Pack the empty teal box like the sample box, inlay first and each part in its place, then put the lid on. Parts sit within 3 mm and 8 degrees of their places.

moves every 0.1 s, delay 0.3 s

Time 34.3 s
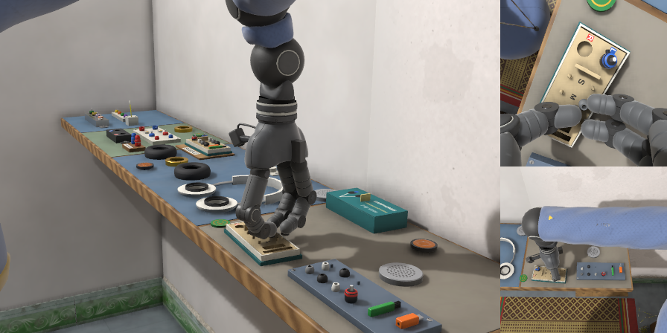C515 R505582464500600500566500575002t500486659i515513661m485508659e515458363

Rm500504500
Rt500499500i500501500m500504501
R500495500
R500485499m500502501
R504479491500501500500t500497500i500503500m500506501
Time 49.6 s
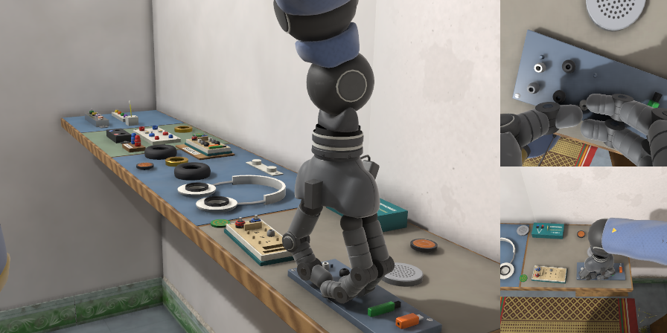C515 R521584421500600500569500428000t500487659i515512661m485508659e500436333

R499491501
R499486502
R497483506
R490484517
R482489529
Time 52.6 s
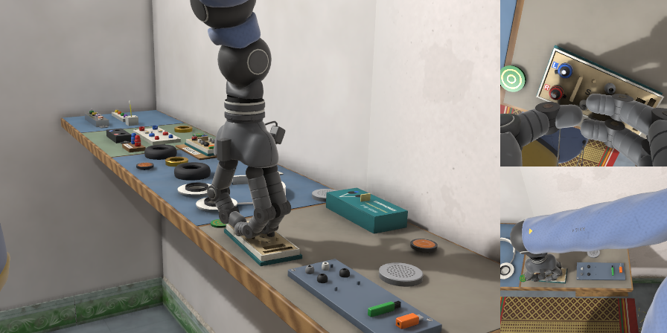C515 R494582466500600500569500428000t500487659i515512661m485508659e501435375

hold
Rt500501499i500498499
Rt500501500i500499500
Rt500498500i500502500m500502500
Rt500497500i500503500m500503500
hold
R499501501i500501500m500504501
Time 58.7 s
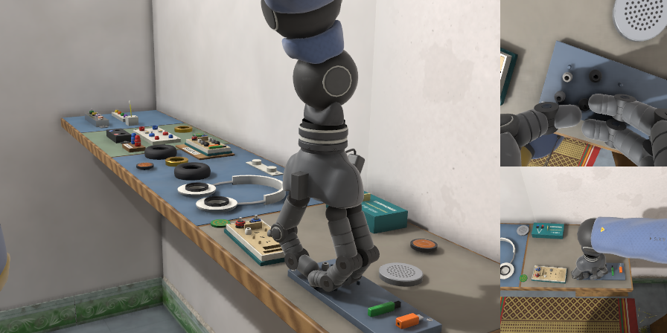C515 R518583427500600500569500428003t500486659i515515661m485509659e501435339

R498486504
R496483508
R491486521e495490517
R485492535e499493531
R481497547e503497541
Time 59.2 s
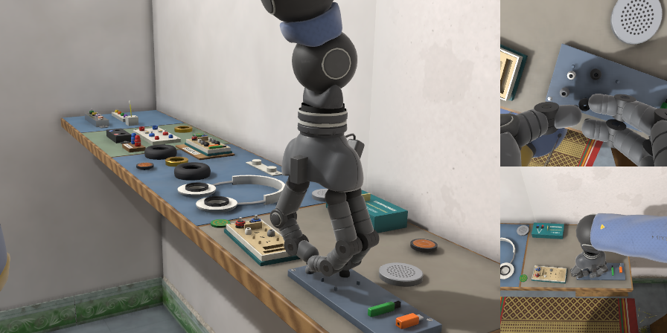C515 R518577428500600500569500428003t500486659i515515661m485509659e499433338

R479500550
R480501549
R481504543
R487510529
R492515516
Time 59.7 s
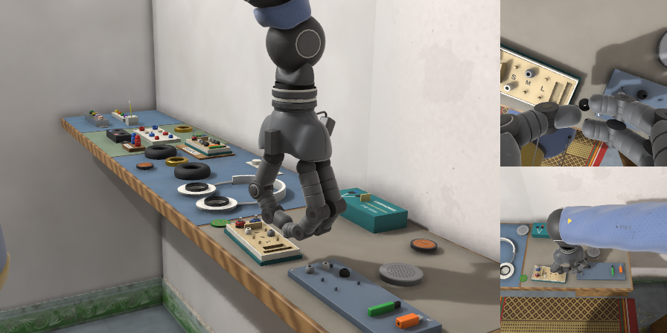C515 R509574449500600500569500428003t500486659i515515661m485509659e498430354

R497512506
R499505502500500500500
hold
hold
hold
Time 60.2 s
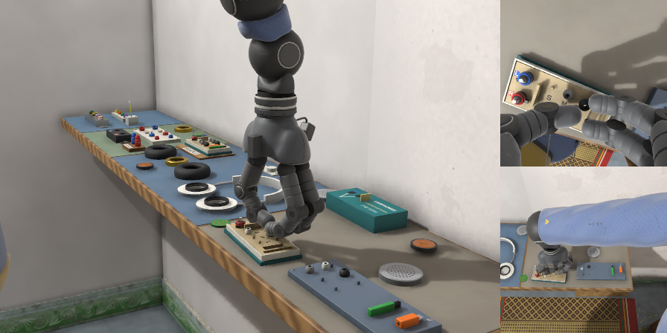C515 R505579460500600500569500428003t500486659i515515661m485509659e501434367

hold
R499501500
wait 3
R499502501
R499503500
R498505500
R498505501
R499506501
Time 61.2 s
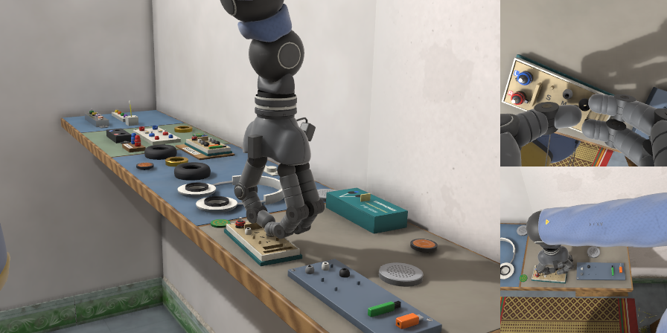C515 R505579459500600500569500428003t500486659i515515661m485509659e501434367

R500505501e500501501
R499504501e499500501
R499502501500500500500
Rt500503499i500495497
hold
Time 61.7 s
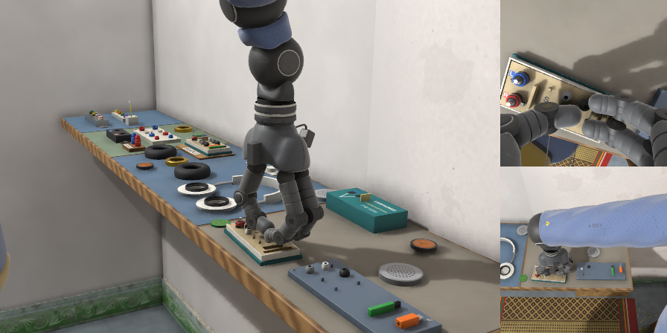C515 R505581459500600500569500428003t500486659i515515661m485509659e502435368

hold
Rt500501499i500498499
Rt500500499i500500501
Rt500499499i500502500m500502500
Rt500497500i500503500m500503500
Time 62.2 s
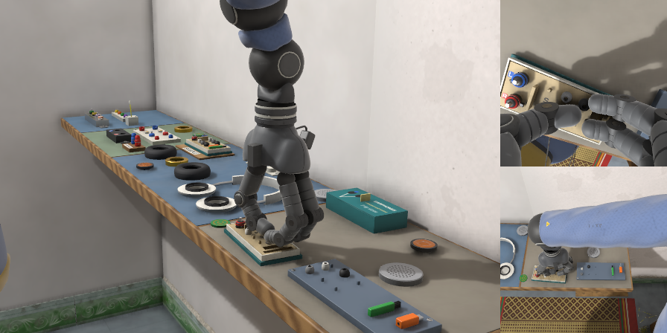C515 R505582459500600500569500428003t500486659i515514660m485509659e502435368

Ri500503500m500503500
Ri500501500m500504500
R499494500i500499500m500504501
R500483499
R506477489500501500500i500498500
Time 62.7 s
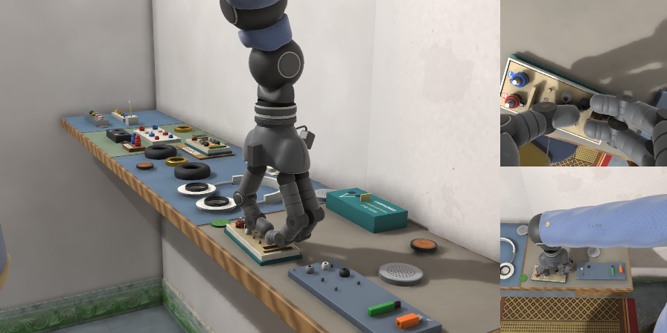C515 R505582459500600500569500428008t500484659i515517661m485511659e502435368

R514481474500503500500t500501500
R522489460500506500500e495492460
R527496453500507500500e496496456
R528499451500508500500
R528500451499509500500
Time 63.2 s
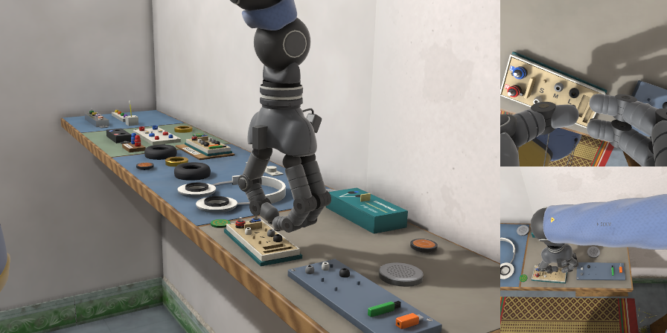C515 R508574454500600500568500426009t500483659i515515661m485515660e499431360

R528500450499509500500
R528501451499508500500e494502461
R527501453499507500500e493502465
R525502457499507499500e498512462
R519507466499505499500e506523465
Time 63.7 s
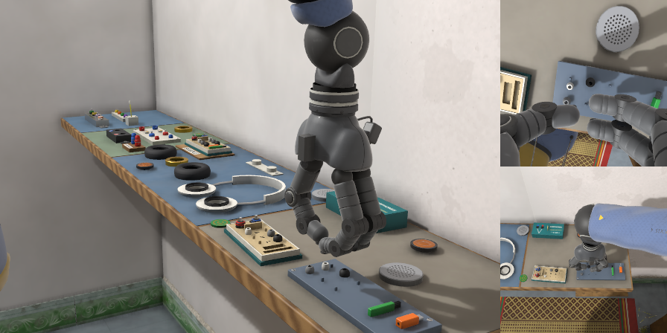C515 R523573428500600501556501417008t500484659i515515660m485515660e498432336

R511515479499503499500
R505515491
hold
R499501501
hold
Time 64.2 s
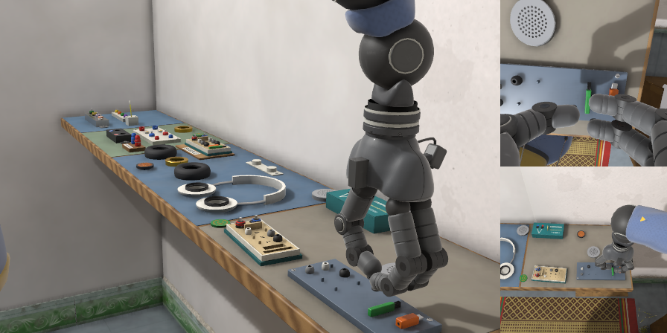C515 R534576408500600501547501412008t500484659i515515661m485515660e498439318

R499501501500500500500
hold
hold
R499500502
hold
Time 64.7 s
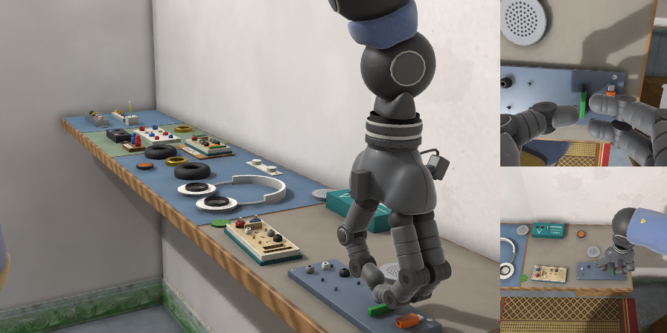C515 R534578407500600500547500412008t500484659i515515661m485515660e499440318

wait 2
R498506501
R498512501
R498513500
R499510500
R499505501
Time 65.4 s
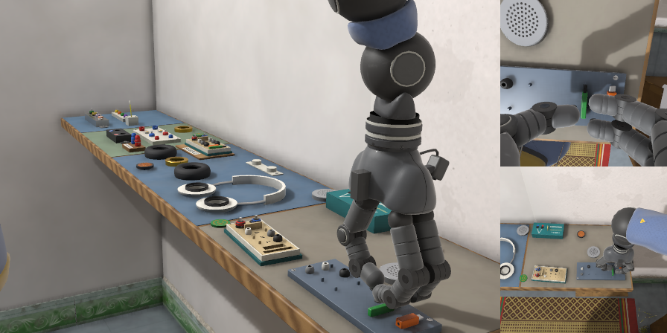C515 R534578408500600500547500412008t500484659i515515661m485515660e499440318

hold
Rt500504500i500496500m500496500
Rt500505500i500495500m500495500
Ri500495500m500495500
Rt500504500i500495500m500495500
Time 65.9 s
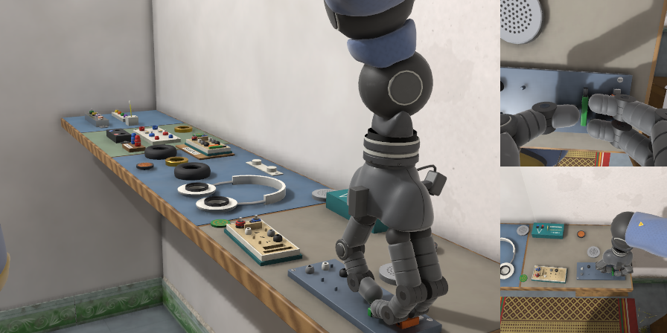C515 R534583408500600500547500412008t500484659i515515660m485515660e501443319

Rt500500499i500499500m500499500
Rt500502498i500498498m500499499
Rm500499498
Rt500504497i500497498m500497498
hold
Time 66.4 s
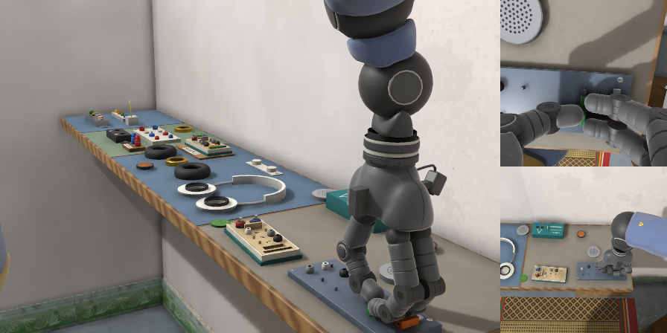C515 R534582408500600500547500412000t500488660i515510661m485510661e501443319

Rt500505497i500496498
hold
R499498501
R499496501
R499495501
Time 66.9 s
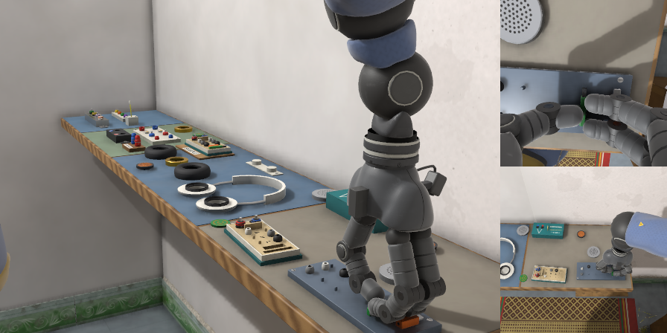C515 R534583408500600500547500412000t500488659i515510660m485510660e501443319

R499493500
R499491501
R498486502
R496482505
R489484515500501500500e495488510
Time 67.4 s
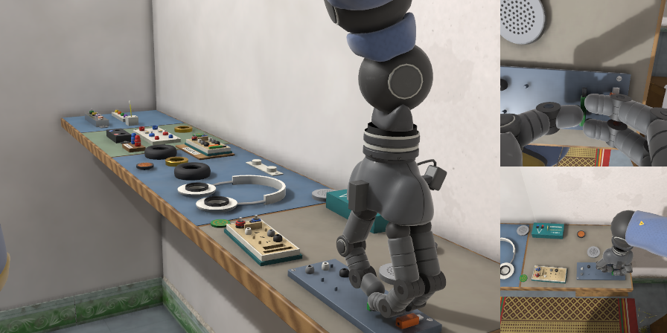C515 R534580408500600500547500412000t500488659i515510660m485510660e500442318

R481489528
R475494538499501500500
R471499543499502501500
R470501545500503501500e508499535
R470501545e506498535
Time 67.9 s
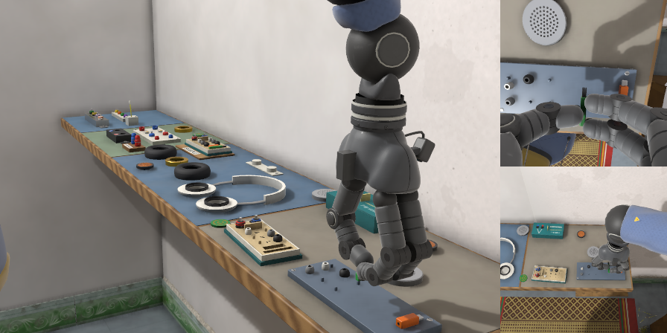C515 R530573414500600500546500411000t500488659i515510660m485510660e498437322

R469500545501502500500e505499536
R470501544501502500500e506501536
R473504540
R477508534500501500500
R485514521
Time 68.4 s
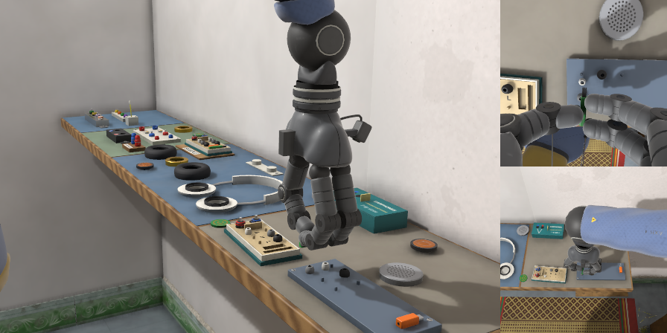C515 R515572437500600499543499410000t500488659i515510660m485510660e501435341

R492517510
R498513503
hold
hold
hold
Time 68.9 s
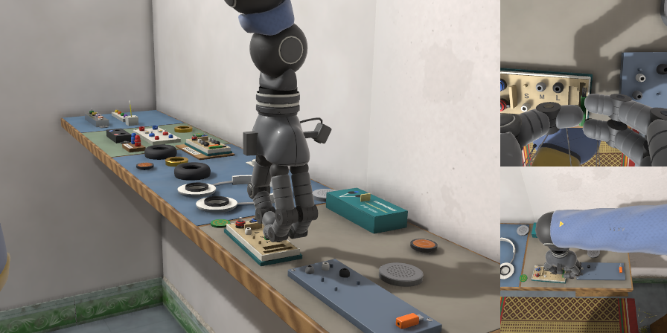C515 R505577451500600499541499409000t500488659i515510660m485510660e504438356

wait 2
R499502501
R499504501
R499506501
R499506501
R499505501
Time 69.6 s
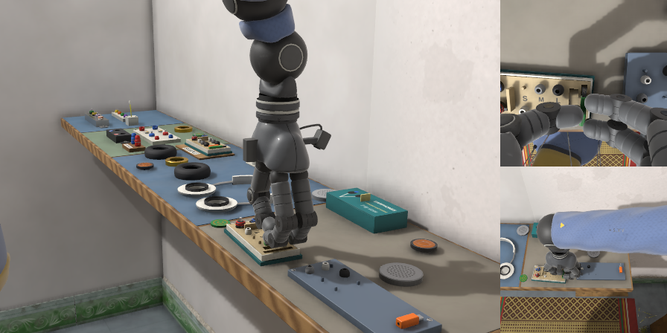C515 R505579451500600500541500409000t500488659i515510660m485510660e505439356

R499505501
R498504500
hold
R498501500
R499502501
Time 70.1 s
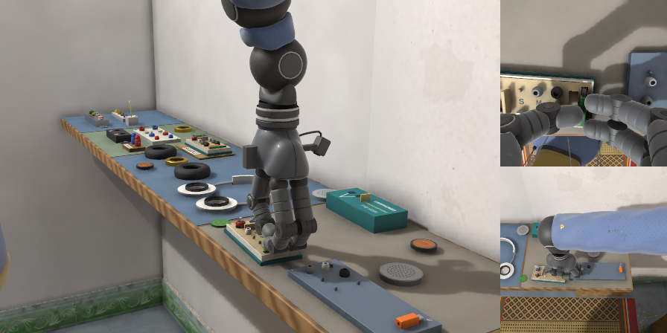C515 R505582451500600500541500409000t500488659i515510660m485510660e506441357

R499502501
hold
hold
hold
Rt500504498i500497499m500497499
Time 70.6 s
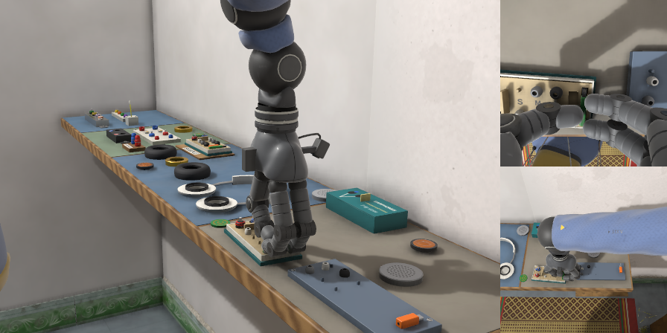C515 R505582451500600500541500409000t500488659i515510660m485510660e507441357

Rt500501500i500499500m500499500
Rt500499500i500501500m500501500
Rt500497500i500502500m500503500
Ri500503500
Ri500503500m500503500
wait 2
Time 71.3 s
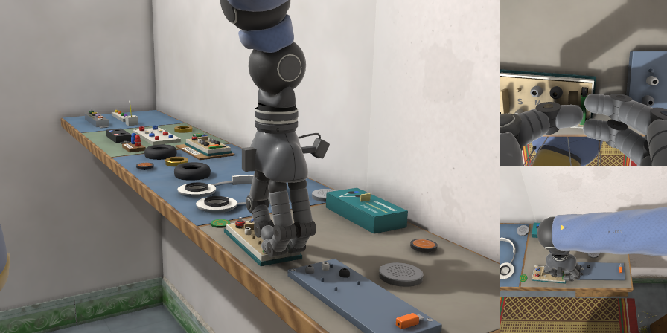C515 R505582451500600500541500409001t500487659i515511660m485511660e507441357

R499499500
R500489500e494491495
R502478496t500497500i500503500m500503500e489485489
R512477483500500500500e489485476
R522483468m500502500e491490463
R530491458500499500500e493496457
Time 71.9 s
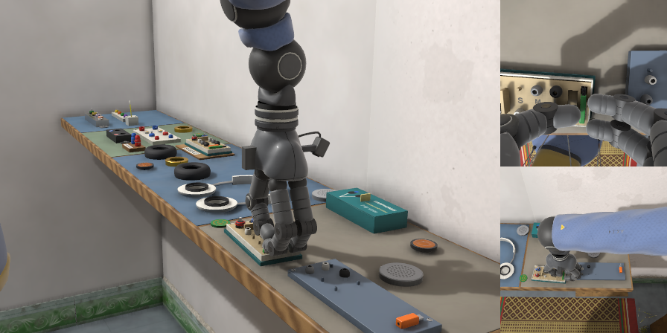C515 R505580451500600500541500409006t500485659i515514660m485514660e506440356

R532497453500498500500e493500456
R532500453500497500500e493501459
R533501453
R533501453499498499500
R533501452499498499500
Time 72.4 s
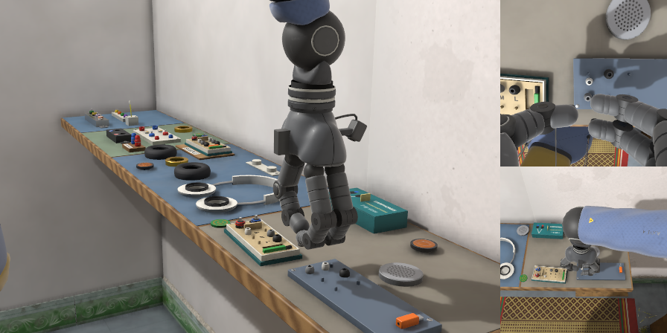C515 R517573434500600500542500409012t500482659i515517660m485516660e501436338

R531501455499498499500e491502470
R527504460499498500500
R518510474e502514480
R510515486e510524484
R503512495e508518491
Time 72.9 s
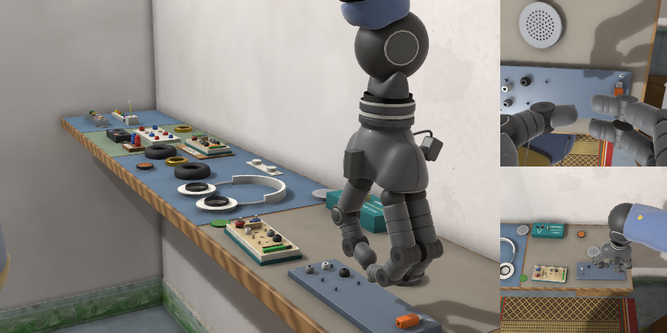C515 R534573409500600501546501411012t500482659i515517660m485516660e497438318

Re503506497
hold
R499500501
R500502501
R499506501500501499500
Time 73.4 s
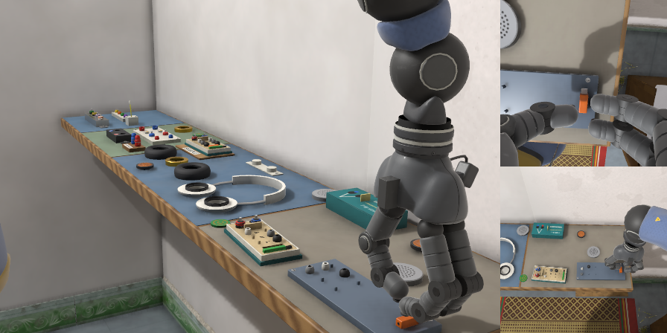C515 R540578400499600500547501412012t500482659i515517660m485516660e499445311

R498511501500502499500
R498512501500502500500
R499510501
R499505501
R499502501
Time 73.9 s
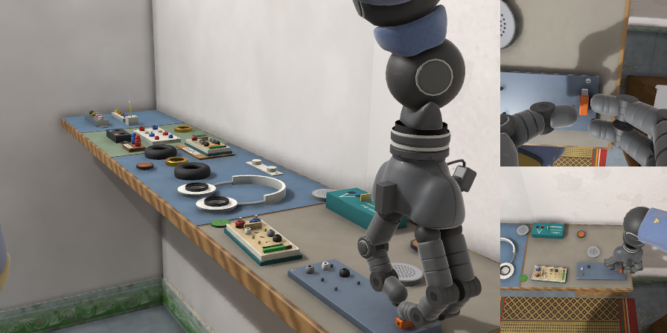C515 R540580401500600500546500411012t500482659i515517660m485516660e500446311

hold
Rt500506500i500495500m500495500
hold
Ri500495500m500495500
Rt500504500i500494500m500495500
Rt500500499i500499499m500499499
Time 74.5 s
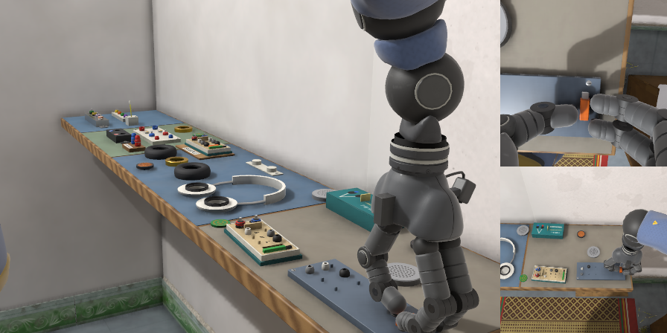C515 R540582401500600500545500411010t500483659i515516660m485516660e501448311

Rt500502497i500498498m500498498
Rt500505496i500497497m500497497
hold
Ri500496498m500496498
hold
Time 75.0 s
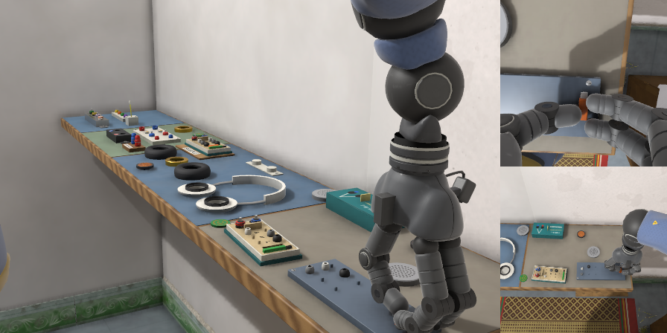C515 R540582401500600500545500411004t500486659i515512661m485512660e501448311

hold
hold
hold
R499500500
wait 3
R499499501
R499498501
R499496501
R499495501
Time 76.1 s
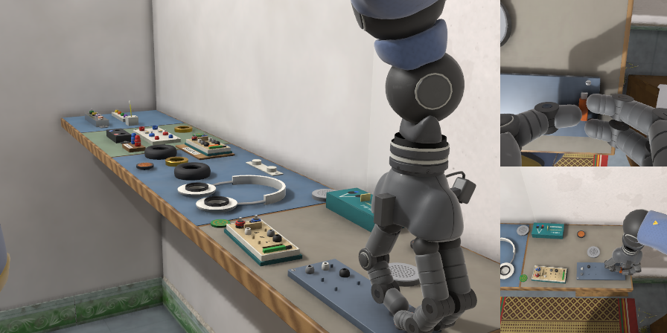C515 R540582401500600500545500411003t500486659i515512660m485512660e501448311

R499493501
R499490501
R499485501
R497481504
R489483515
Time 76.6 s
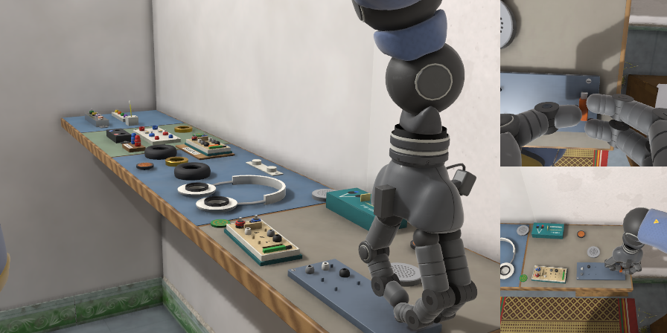C515 R539580401500600500545500411003t500486659i515512660m485512660e500447310

R481486528e500488519
R474493539500501500500e504490528
R470497545
R468501546500502500500
R469501545
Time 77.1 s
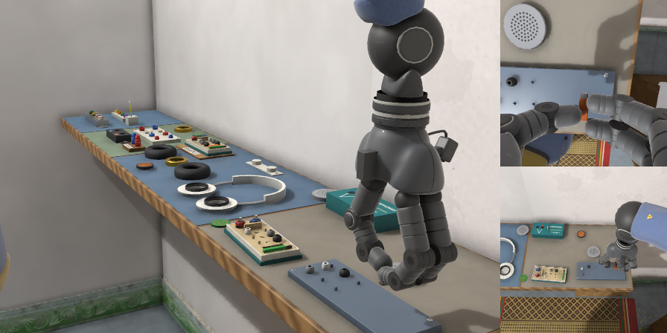C515 R534571408500600500545500411003t500486659i515512660m485512660e498442314

R469500546500501501500
R469500546500501501500e507497538
R468501546e506497540
R469502545501501500500e505499539
R471505541501501500500
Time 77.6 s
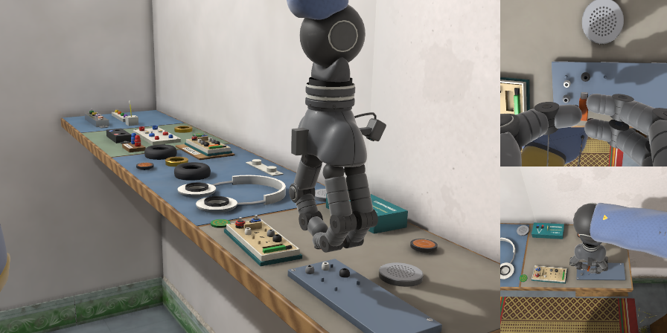C515 R518571432500600499543500410003t500486659i515512660m485512660e503440332

R476510534
R485516522500501501500
R493519510
R498513502501500500500
R499505500
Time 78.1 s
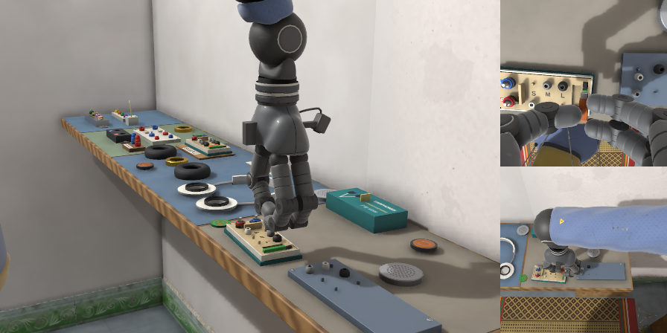C515 R504574453500600499541499409003t500486659i515512660m485512660e505440354

hold
hold
hold
R499503501
R499505501500501500500
R499506501
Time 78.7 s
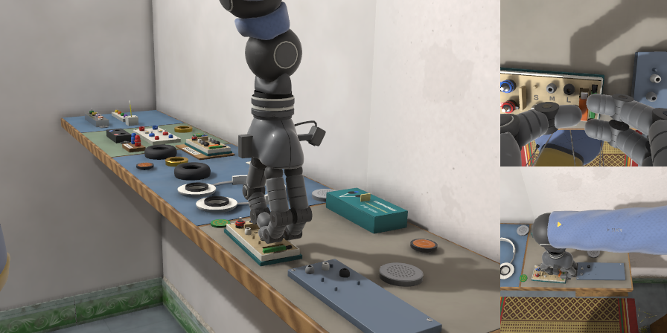C515 R503578454500600500541500409003t500486659i515512660m485512660e508443357

R499506501
R499506501
R499505500
R498503500
R497502500
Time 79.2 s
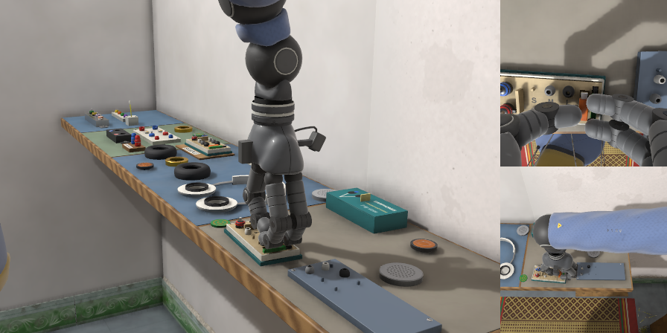C515 R503580454500600500540500408003t500486659i515512660m485512660e509445357

hold
hold
hold
Rt500503498i500498499m500498499
Rt500501500i500499500m500499500
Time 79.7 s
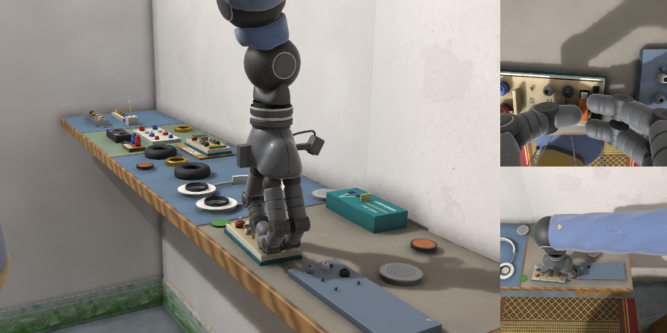C515 R503582454500600500540500408003t500486659i515512660m485512660e509446357

Rt500498500i500502500m500502500
Rt500497500i500503500m500503500
hold
Rt500498500
hold
Ri500501500
R500495500
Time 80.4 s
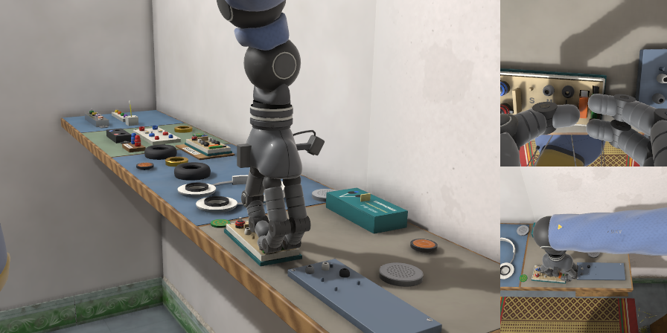C515 R503582454500600500540500408008t500484659i515514660m485515660e509446357

R502485498
R511480492500497500500t500499500i500501500m500501500e490485487
R525485482500493500500
R535492474500491500500
R538499472500490500500
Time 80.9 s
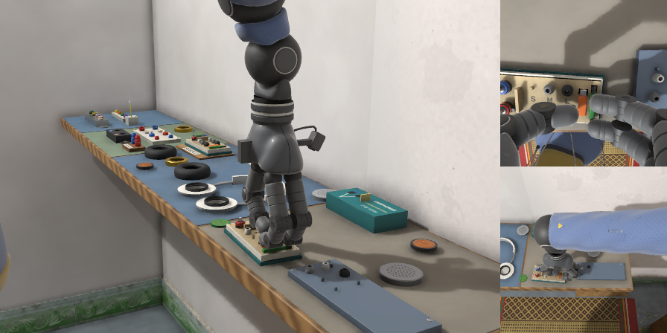C515 R503579453500600500540500408010t500483659i515516660m485515660e508444356

R531505477499492499500
R520510485499494499500
R510511493
R503507497
hold
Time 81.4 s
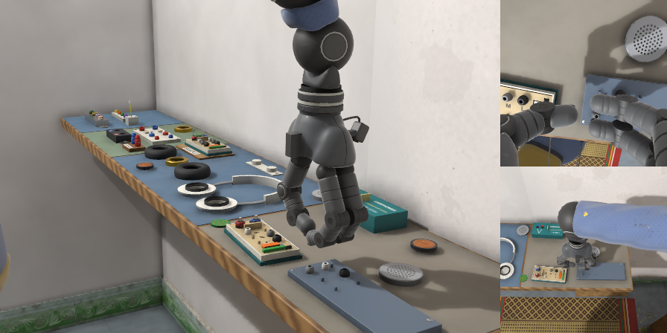C515 R520575441500600500553501415011t500482659i515516660m485516660e506442344

hold
hold
R500505501
R501509500
R501512499
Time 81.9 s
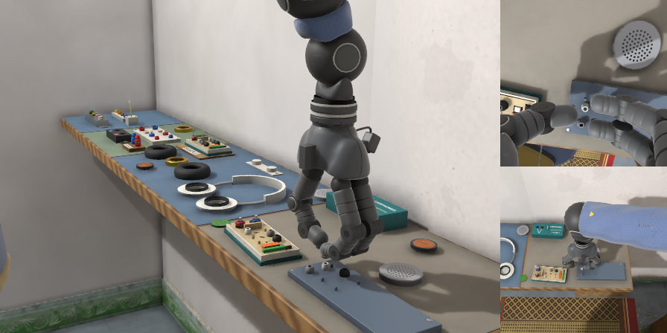C515 R522578439500600500555500417011t500482659i515516660m485516660e507443343

R500511500
R499509501
R499507501e501501501
hold
hold
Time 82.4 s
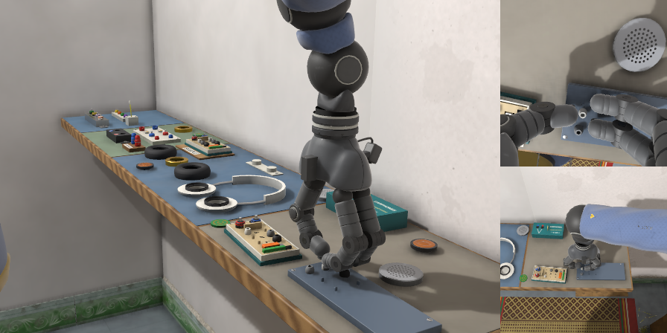C515 R523582439500600500555500417011t500482659i515516660m485516660e508446343

hold
Rt500505500i500495500m500496500
Rt500506500m500495500
Ri500495500m500495500
Rt500504500i500494500m500495500
Rt500499500i500495500m500499500
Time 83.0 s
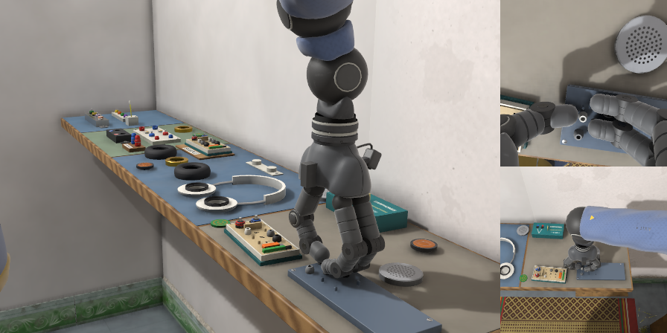C515 R523584439500600500555500417010t500483659i515516660m485516660e509446344

Rt500501498i500499499m500498498
Rt500502497i500500498m500497497
Rm500498498
Rt500503499i500499500m500496499
Ri500499500
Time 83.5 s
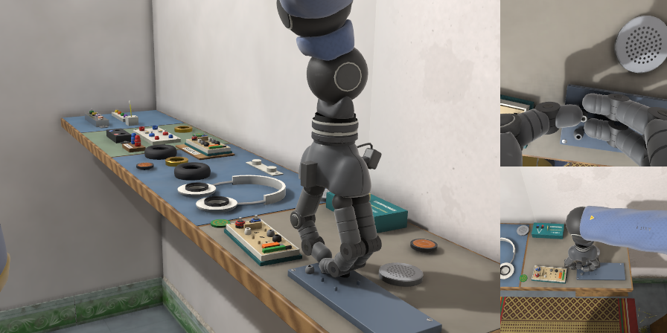C515 R523583439500600500555500417001t500487659i515508660m485512661e508446344

hold
R499499501m500496498
R499497501
R500495501
R500493501
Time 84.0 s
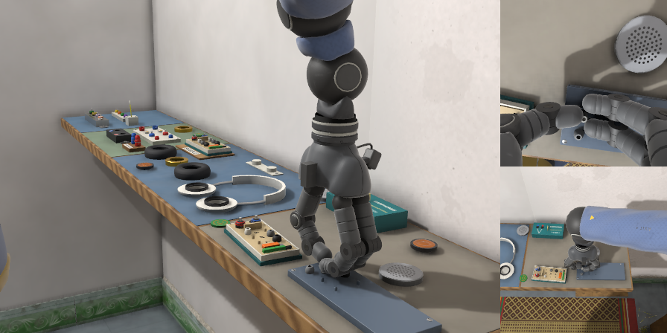C515 R523583439500600500555500417000t500488659i515508659m485512661e508446344

R499490501
R497485503
R494482509500502500500
R486486522500508500500
R478492535500515500500
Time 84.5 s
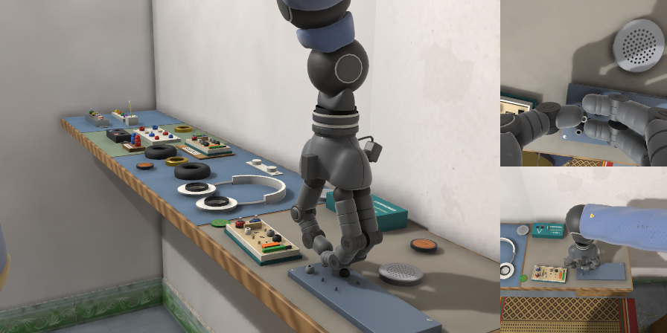C515 R523580439500600500555500417000t500488659i515508659m485512661e507444343

R471497546500521500500e505503538
R469500549500525501500e505505543
R470502547500524501500
R474504541500520500500
R481510530500514500500
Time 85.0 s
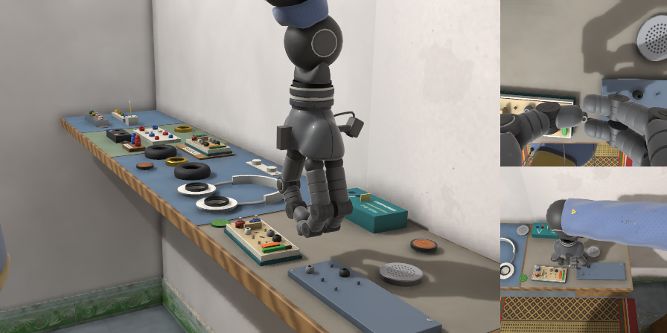C515 R515574452500600500538500407000t500488659i515508659m485512661e507442353

R489515517500508500500
R496512506
R498505502
hold
hold
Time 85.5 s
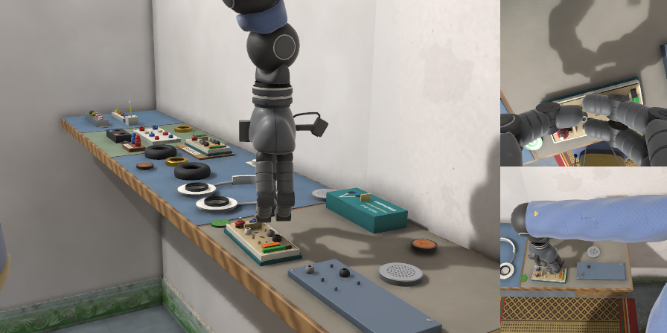C515 R504578470500600499507499400000t500488659i515508659m485512661e509447371

hold
R500503501
R500504501
R499505501
R499505501501500500500
